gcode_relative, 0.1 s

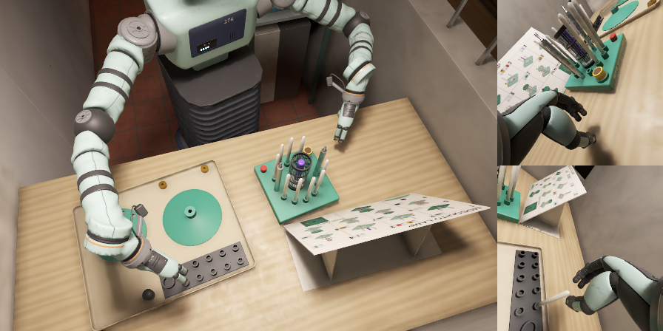R 686 -406 189, 0 -1 -100, 85 53 -1, 22, tips 12 22 104, 20 57 105, 6 57 106. L 509 222 64, 0 0 -100, -77 64 0, 30, tips 12 -18 105, 20 -61 106, 5 -61 105. Base. Camera 905 -325 1000, -41 22 -89, 49 87 -1

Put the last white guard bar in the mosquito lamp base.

T1 G91 G1 X0.0 Y0.5 Z-8.9 A0.0 B0.0 C0.0 S22.7
T2 G91 G1 X0.0 Y0.0 Z0.0 A0.0 B0.0 C0.0 S30.2
